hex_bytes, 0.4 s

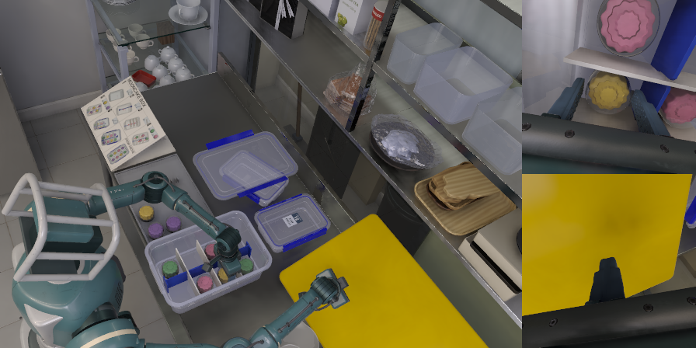R 404 1355 711, 45 76 46, -48 -22 85, 0. L 45 1469 800, 1 100 -1, -49 2 87, 66. Base. Camera 1508, 9 76 65, 99 -11 0

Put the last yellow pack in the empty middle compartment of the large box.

800800800800800800FFF7FD8035B580080080066B800800800
